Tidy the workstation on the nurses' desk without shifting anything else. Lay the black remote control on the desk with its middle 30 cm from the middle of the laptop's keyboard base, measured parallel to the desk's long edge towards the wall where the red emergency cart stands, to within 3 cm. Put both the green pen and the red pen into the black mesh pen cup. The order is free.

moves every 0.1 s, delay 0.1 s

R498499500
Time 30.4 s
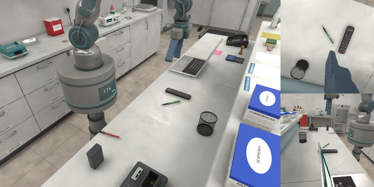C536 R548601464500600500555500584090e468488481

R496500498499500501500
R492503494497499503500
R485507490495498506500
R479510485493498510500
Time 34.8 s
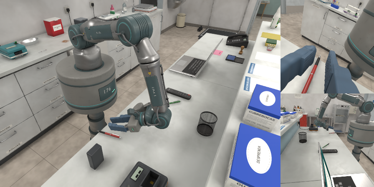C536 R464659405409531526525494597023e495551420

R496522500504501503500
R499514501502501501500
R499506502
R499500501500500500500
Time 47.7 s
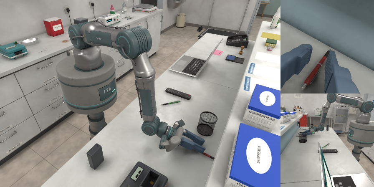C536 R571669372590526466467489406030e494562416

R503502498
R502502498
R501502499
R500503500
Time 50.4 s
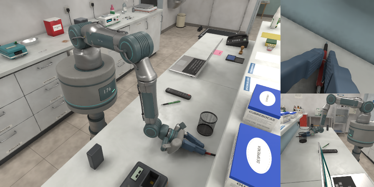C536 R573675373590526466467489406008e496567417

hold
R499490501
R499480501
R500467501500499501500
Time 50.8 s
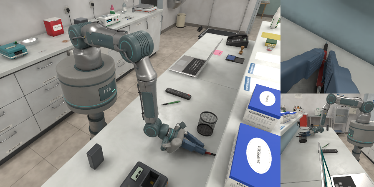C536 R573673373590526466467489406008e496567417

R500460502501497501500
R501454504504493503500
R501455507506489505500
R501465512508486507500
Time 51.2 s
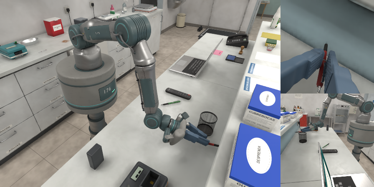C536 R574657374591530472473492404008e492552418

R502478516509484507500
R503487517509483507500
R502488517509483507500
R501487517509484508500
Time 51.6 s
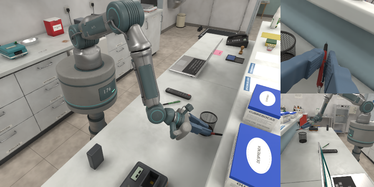C536 R575648380591541497496502400008e486540419

R501487518509484508500
R501487518509484508500
R501486519508484509500
R501484520507484511500
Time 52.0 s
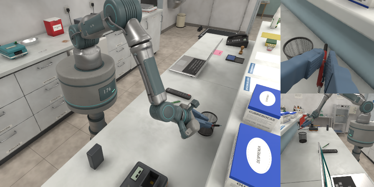C536 R576643387584550523517516403008e484537419

R501484522505485513500
R501483522502487515500
R500483522499490516500
R500482520495493517500
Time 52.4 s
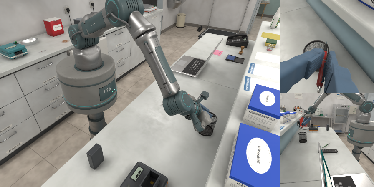C536 R576637395567562541531526409008e486534421

R500484519492495517500
R501485517489498517500
R501486515488500516500
R500486514487500515500
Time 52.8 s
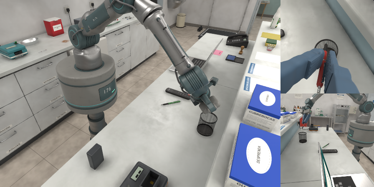C536 R577631402547581535530523407008e488525431

R499487513487500515500
R499488513487501515500
R500488512486501515500
R500491512487501514500
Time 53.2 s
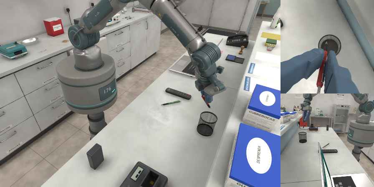C536 R577626407529594519526511404008e491518442

R499495510488501513500
R498505506491501510500
R498513503494501506500
R498512500
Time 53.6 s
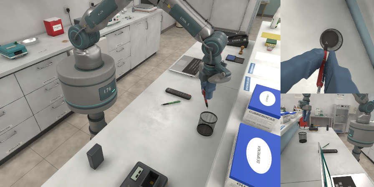C536 R577626410513599504523501403008e495517450

hold
hold
hold
hold
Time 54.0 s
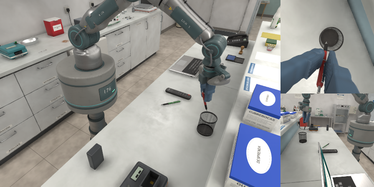C536 R577629410512599503523500403008e496519450

R499499501500500501500
R502502500
R506508498
R508516498
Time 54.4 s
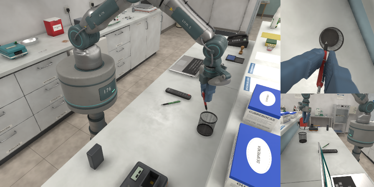C536 R578629410511599503523500403008e497519450

R506525499
R504530501500500499500
R503533502
R503530502
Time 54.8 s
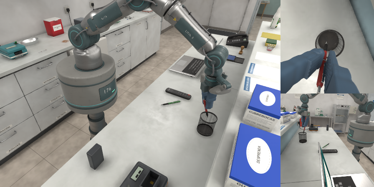C536 R581640409512599503523500403008e501526448

R502525501
R501519501
R501514501
R500510501500500500510
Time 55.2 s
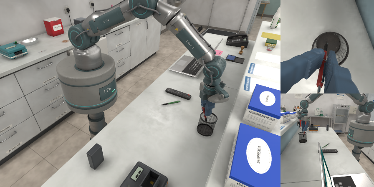C536 R582651410512599503523500403008e505533447

R500503500500500500509
hold
hold
R498499501
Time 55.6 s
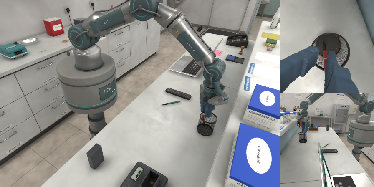C536 R582653410512599503523500403017e506535446

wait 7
R498498500
hold
hold
hold
R498490500
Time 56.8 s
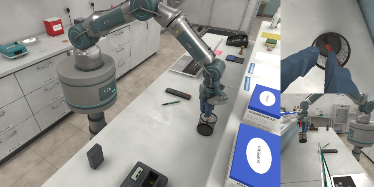C536 R582653410512599503523500403017e506535446

R498480500
R498469500
R497466502501499500500
R492471511505497500500
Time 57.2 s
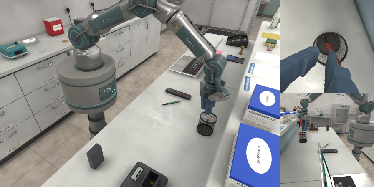C536 R582646410512599503523500403017e504531447

R485482522509495501500
R479492532513493501500
R477498537516491501503
R476501540518491500503
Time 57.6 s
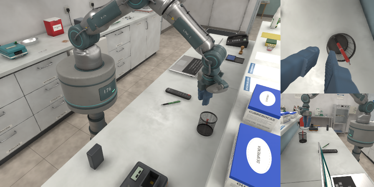C536 R577638418511598514529511405017e500524448

R476502541518491500500
R477502541518492499500
R478503541518492497500
R479504540518493495500
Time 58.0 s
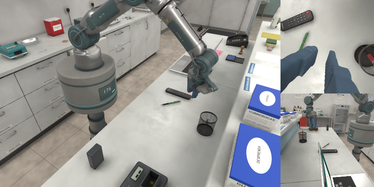C536 R568639434508592539541532415020e498522448

R481504539518494494500
R483505538518495492500
R485506536518497491503
R486506535517498490500
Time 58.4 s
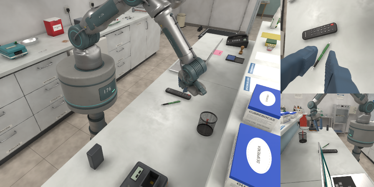C536 R561641450511579560552547429020e497522446

R487506533516499488500
R488507531515501487500
R490507527513503486500
R493507522511505485500
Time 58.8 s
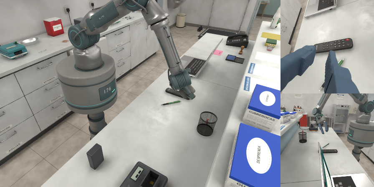C536 R556644464522561576561553441023e498526443

R494507519509506484500
R496507514507508483500
R497507511505509483500
R498507507503510484500
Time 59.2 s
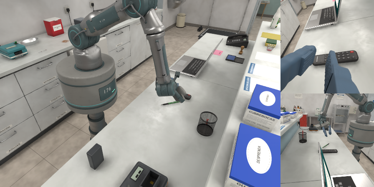C536 R554648472540543581567546442023e500532439

R497507505502511485500
R496508502500512485500
R494509499497513486500
R492509494494513487500
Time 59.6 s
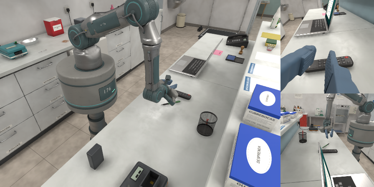C536 R553651474561530574566533432023e501539436

R491509489492513489500
R490510486490514491500
R489510485489514493500
R489511484488513494500
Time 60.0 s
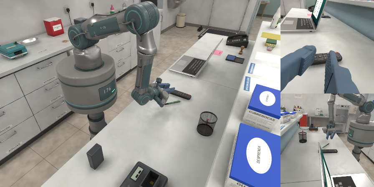C536 R550656469578526557555514418023e501544432

R490512484488512494500
R492517488490511495500
R494522493492510496500
R497523497494507497500
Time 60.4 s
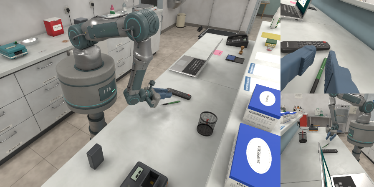C536 R546661463588527538540496409023e502551429

R499520499495505498500
R499512500
hold
hold
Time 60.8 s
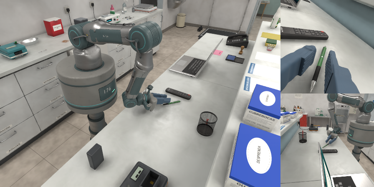C536 R545670462592527529533489406023e505562429

hold
R500499500
R501501500
R501502500
R500503500
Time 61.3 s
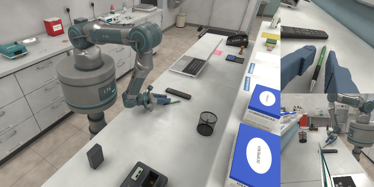C536 R546670462592527529533489406023e505562429

R500503500
R500504500
R499504501
R499504501
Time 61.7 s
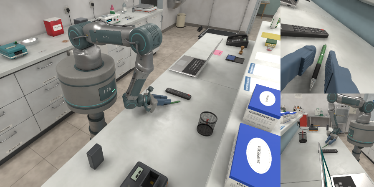C536 R546672461592527529533489406023e505564429

R499504500
R499504500
R499504500
R499505501
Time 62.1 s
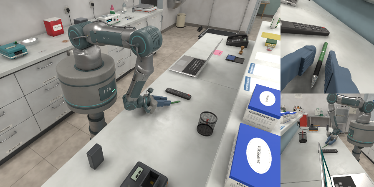C536 R546674461592527529533489406023e506566428

R499499501
hold
hold
hold
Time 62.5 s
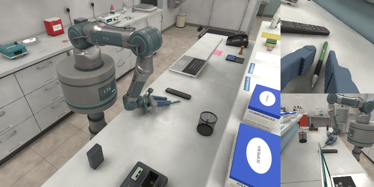C536 R546674461592527529533489406023e506566428

hold
hold
R498499504499500500497
R497499507499500500489
R497501507
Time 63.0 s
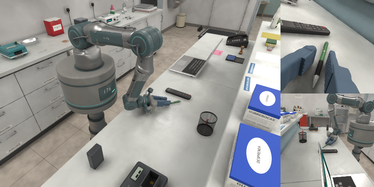C536 R546674462592527529533489406023e506566429

R498502504500500499478
R500501501
hold
hold
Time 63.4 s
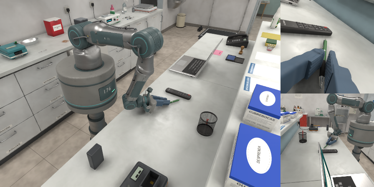C536 R545675464592527529533488406008e507567430

R500500500500500500500
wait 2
R500492500
R500482500
R500470500499499500500
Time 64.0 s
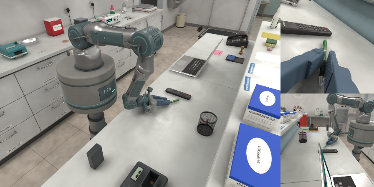C536 R546673463592527529533489406007e507567430

R500465499497497501500
R505470493493492503500
R510478487490489505500
R513483482488487506500
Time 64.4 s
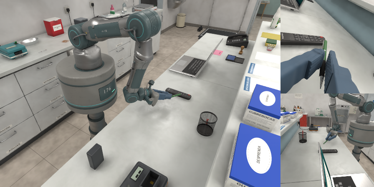C536 R547661462589532533540483410007e503551431

R513484481488488507500
R513483481487488507500
R513483482487488507500
R513484482488487507500
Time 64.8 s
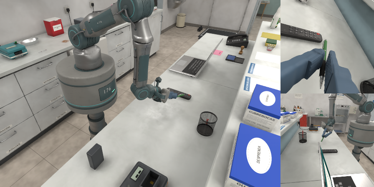C536 R553655454579546541557473422007e496533433

R513484482488487506500
R513484481487488506500
R513484481487488506500
R513483481487488507500
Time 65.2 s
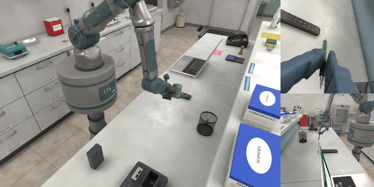C536 R558649446566561545572467439007e491522437

R513483481488487507500
R513484481488487506500
R513484480487488506500
R512484480487488506500
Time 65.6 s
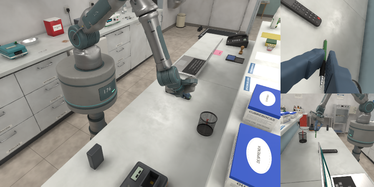C536 R564643437551574544585466460007e489517441

R512483481487488506500
R512484481488487506500
R513483480487487507500
R512484480487487507500
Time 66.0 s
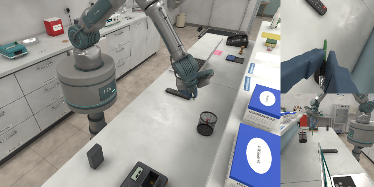C536 R569636429536585538593469482007e490515444

R512483480487488506500
R512483479487488506500
R513483479487487506500
R513484480488487506500
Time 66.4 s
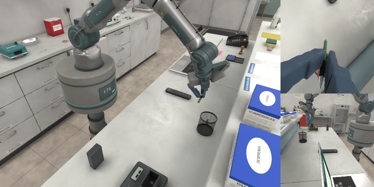C536 R575629420522594526597477504007e493517446

R512483479488488506500
R512483479487488506500
R512483480487488506500
R511488481488488506500
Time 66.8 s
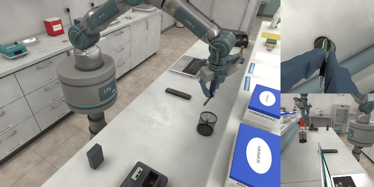C536 R580623411509599512596488525007e498522448

R510493483489489505500
R506505489492492504500
R502512495495495502500
R499511499
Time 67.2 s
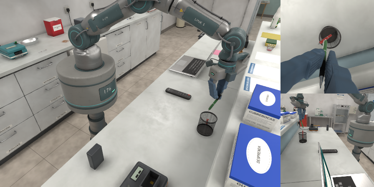C536 R584622405501600500592499538007e503528448

R499503501499500500500
R498499501
hold
R499500501
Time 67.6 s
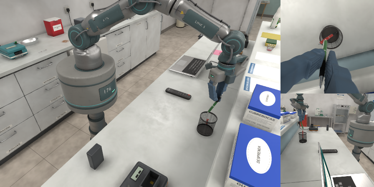C536 R584624404501600498592500539007e504530449

R502504503
R504511506
R504520508
R501526508
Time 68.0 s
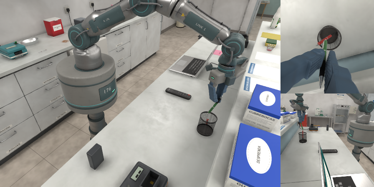C536 R586628406500600499592500539007e505531449

R497529508
R495529508
R495529508
R495529508
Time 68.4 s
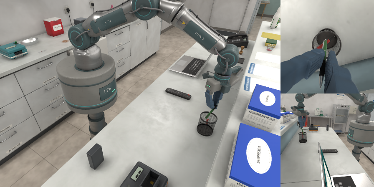C536 R585640409501600499592500539007e507535449

R496524507
R497518505
R497513504
R497512503500500500510
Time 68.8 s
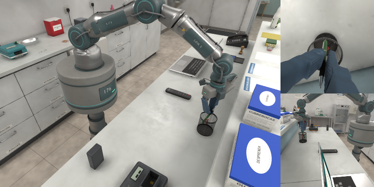C536 R584650411501600498592500539007e509538450

R497506502
R498501501
hold
hold
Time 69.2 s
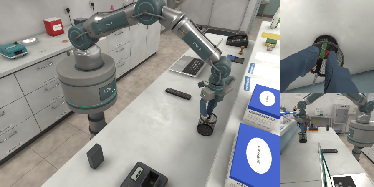C536 R584653412500600499592500539018e510540450

hold
hold
hold
R499489500
